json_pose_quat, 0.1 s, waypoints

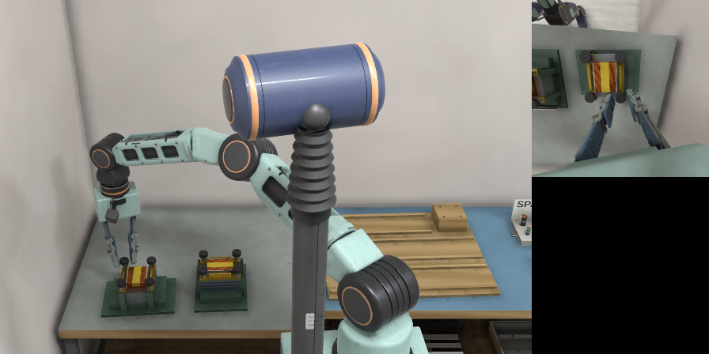R 463 510 99, -1 0 -100, -27 96 0, 29. Base. Camera -963 244 1170, 85 -4 -52, -6 -100 -1
{"arm": {"position": [0.463, 0.510, 0.099], "rotation": [0.005, 0.138, -0.990, 0.000], "gripper": 0.029}, "base": [0.000, 0.000, 0.000]}

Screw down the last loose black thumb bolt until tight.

{"arm": {"position": [0.464, 0.509, 0.099], "rotation": [0.005, 0.359, -0.933, -0.002]}, "base": [0.000, 0.001, 0.000]}
